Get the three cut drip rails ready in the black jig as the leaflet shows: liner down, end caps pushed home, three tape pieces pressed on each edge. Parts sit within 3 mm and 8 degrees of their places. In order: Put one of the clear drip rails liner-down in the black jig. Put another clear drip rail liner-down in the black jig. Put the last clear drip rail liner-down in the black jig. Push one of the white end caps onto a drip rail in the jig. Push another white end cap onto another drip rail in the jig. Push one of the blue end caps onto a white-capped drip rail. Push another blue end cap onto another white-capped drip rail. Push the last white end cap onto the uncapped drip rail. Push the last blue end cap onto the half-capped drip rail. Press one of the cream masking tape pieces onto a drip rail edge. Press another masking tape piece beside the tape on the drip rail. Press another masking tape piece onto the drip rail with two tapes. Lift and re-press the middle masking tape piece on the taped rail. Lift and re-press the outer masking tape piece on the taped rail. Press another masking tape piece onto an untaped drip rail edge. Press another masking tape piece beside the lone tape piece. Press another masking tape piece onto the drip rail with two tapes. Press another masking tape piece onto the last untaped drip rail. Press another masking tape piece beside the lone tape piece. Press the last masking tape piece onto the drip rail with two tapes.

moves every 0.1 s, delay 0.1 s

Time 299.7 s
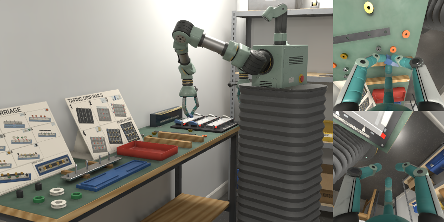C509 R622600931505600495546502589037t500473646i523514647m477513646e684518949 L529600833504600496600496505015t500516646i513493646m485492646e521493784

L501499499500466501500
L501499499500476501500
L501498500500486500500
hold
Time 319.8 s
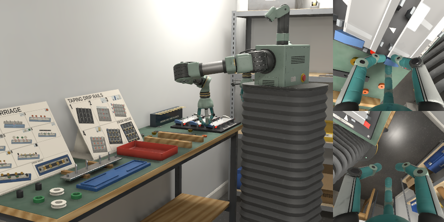C509 R629600943505600495547502588037t500473646i523514647m477513646e691517961 L557621869507600503586492550016t500515646i513492646m484491646e521543807

L505498506i498501499m505506497
L504499505i497501499m506506497
L503499503t500497499i499500500m505504498
hold
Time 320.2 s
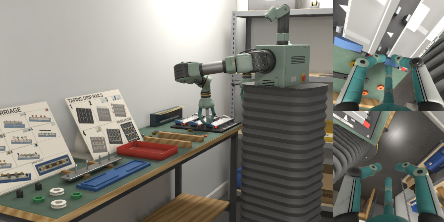C509 R629600943505600495547502588037t500473646i523514647m477513646e691517961 L558620872507600503586492550015t500515646i513493645m485491646e522544810

Li499501499
Lt500497498i497502498m506507496
Lt500496498i496502498m507507496
Lm506507496
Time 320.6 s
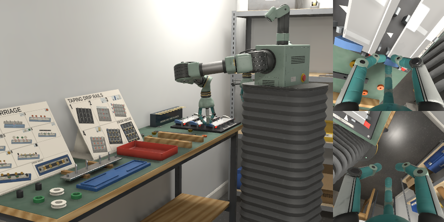C509 R629600943505600495547502588037t500473646i523514647m477513646e691517961 L558620872507600503586492550015t500514645i513492645m485491646e522544810

hold
L501499499
L500499499t500497499i498501499m505505498
Lt500499500i499500500m502502500
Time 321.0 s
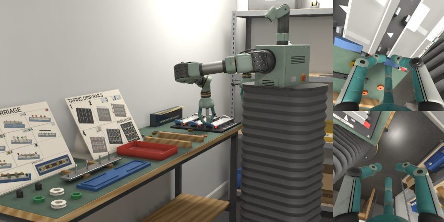C509 R629600943505600495547502588037t500473646i523514647m477513646e691517961 L558620872507600503586492550015t500514645i512492645m485491645e522544810

Lt500501500i501500500m499500500
Lt500502500i502499500m498499500
Lt500504500i503498500m497499500
Lt500505500i504497500m496498500
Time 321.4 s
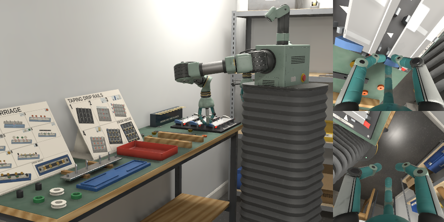C509 R629600943505600495547502588037t500473646i523514647m477513646e691517961 L558620872507600503586492550018t500516645i514492645m483490646e522544810

hold
Lt500503500i503498500m498499500
Lt500503500i503499500
L501496498t500503501i503499501
L501493498
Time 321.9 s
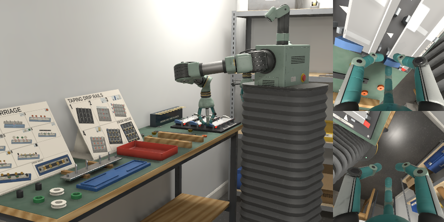C509 R629600943505600495547502588037t500473646i523514647m477513646e691517961 L558620872507600503586492550028t500521646i518489645m480488646e522544810

L500487499i502499501
L499481498t500497500i498502500m503502500
L496474494t500495500i496502500
L491469487
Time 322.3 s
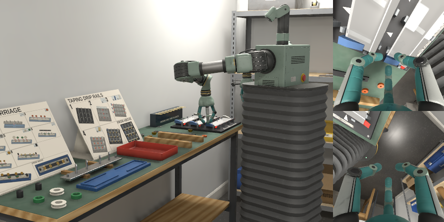C509 R629600943505600495547502588037t500473646i523514647m477513646e691517961 L558617872507600503586492550030t500523646i520488646m480488646e522542809

L482468478t500496500i496502500m503502500
L474469468t500497500i497502500m503502500
L465474457m503502500
L460478451t500497499i497502499m503502499
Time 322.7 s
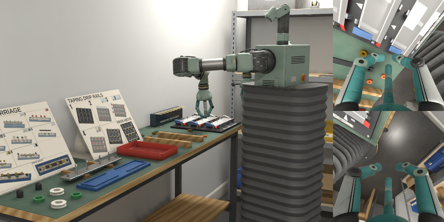C509 R629600943505600495547502588037t500473646i523514647m477513646e691517961 L553608866507600504586492550020t500517646i515491646m484491646e520535802

L460482451t500499500i499501500m502501500
L464486456t500498499i497502499m503501499
L473489467t500501501i501500501m500500501
L481492477
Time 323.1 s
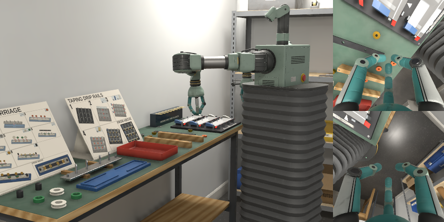C509 R629600943505600495547502588037t500473646i523514647m477513646e691517961 L541602851508600504586492550014t500515646i513492646m486492646e520530782

L490495487
hold
L499498497
hold
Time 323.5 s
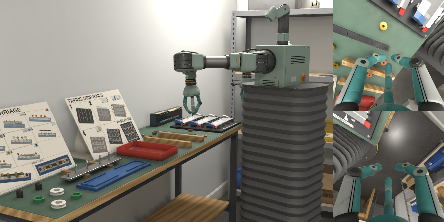C509 R629600943505600495547502588037t500473646i523514647m477513646e691517961 L536600846508600504586492550016t500516647i514492647m486492647e521529775

hold
L501499499
B499504500
B495515500
B491527500
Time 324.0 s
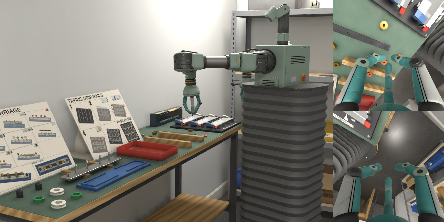C509 R629600943505600495547502588037t500473646i523514647m477513646e691517960 L535600845507600503586492550016t500516647i514492647m486492647e520529774

B489532500
B492525501
hold
hold
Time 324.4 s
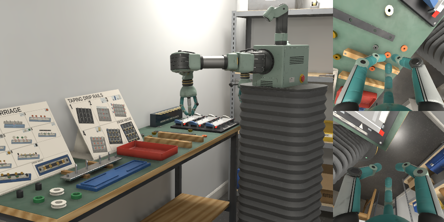C509 R623599931505600496547501588037t500473646i523514647m477513646e686517950 L530600833508600504586491550016t500516647i514492647m486492647e516529763

hold
hold
hold
hold
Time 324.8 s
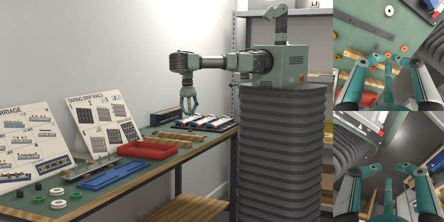C509 R624601934505600495547502588037t500473646i523514647m477513646e686518950 L531600836507600503586492550016t500516647i514492647m486492647e515528765

hold
hold
hold
hold
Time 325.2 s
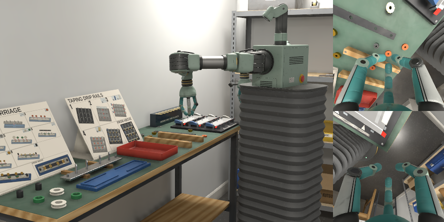C509 R623599931505600496547501588037t500473646i523514647m477513646e685517950 L530600833508600504586492550016t500516647i514492647m486492647e515529763

hold
hold
hold
hold
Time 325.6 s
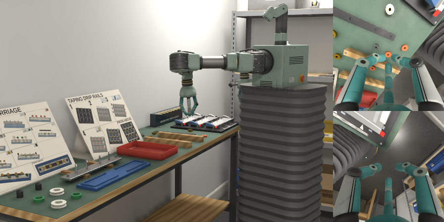C509 R624600932505600495547502588037t500473646i523514647m477513646e686517950 L530600834507600503586492550016t500516647i514492647m486492647e515529763

R500499498
R499499497499500501500
R496500494497499502500
R493500489495499504500e495501500
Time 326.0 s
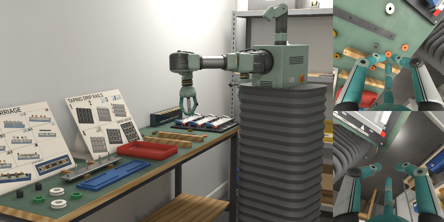C509 R623600932505600495547502588037t500473646i523514647m477513646e686518950 L530600834507600503586492550016t500516647i514492647m486492647e515529763

R489501484494498505500e495501501
R486500479492498507500e492501500
R482500474490497508500e493503501
R479499470488498510500e490503500
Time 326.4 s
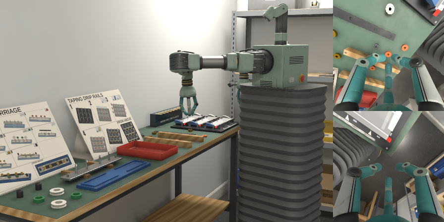C509 R620600927500599489545510589037t500473646i523514647m477513646e684518950 L530600834507600503586492550016t500516647i514492647m486492647e515528763

R475497465486498511500e491503501
R472494462484499513500e488504500
R469492458482500514500e489506501
R466488456481501516500e487506500
